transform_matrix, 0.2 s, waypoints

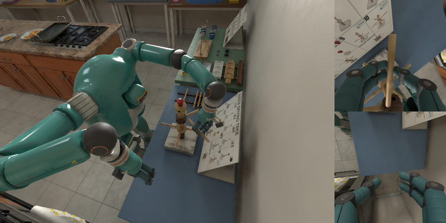R 368 -400 380, 18 0 -98, 98 0 18, 34, tips 0 -26 146, 12 25 146, -12 25 147. L 511 -102 255, -16 -17 -97, -63 -74 23, 7, tips 0 13 145, 12 -11 147, -12 -12 146. Base. Camera 549 -512 902, -27 58 -77, 95 31 -10
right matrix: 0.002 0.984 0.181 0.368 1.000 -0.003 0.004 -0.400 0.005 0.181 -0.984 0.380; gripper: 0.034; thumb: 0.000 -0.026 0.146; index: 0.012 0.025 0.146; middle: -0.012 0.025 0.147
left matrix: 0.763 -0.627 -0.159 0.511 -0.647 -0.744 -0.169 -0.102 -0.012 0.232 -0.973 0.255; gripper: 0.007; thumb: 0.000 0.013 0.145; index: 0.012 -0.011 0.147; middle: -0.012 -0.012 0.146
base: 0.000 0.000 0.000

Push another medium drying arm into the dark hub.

right matrix: 0.002 0.983 0.181 0.368 1.000 -0.003 0.006 -0.401 0.006 0.181 -0.983 0.379; gripper: 0.033; index: 0.012 0.024 0.146; middle: -0.012 0.024 0.147
left matrix: 0.714 -0.676 -0.182 0.502 -0.700 -0.687 -0.195 -0.125 0.006 0.267 -0.964 0.241; gripper: 0.000; thumb: 0.000 0.003 0.141; index: 0.012 -0.003 0.143; middle: -0.012 -0.004 0.143
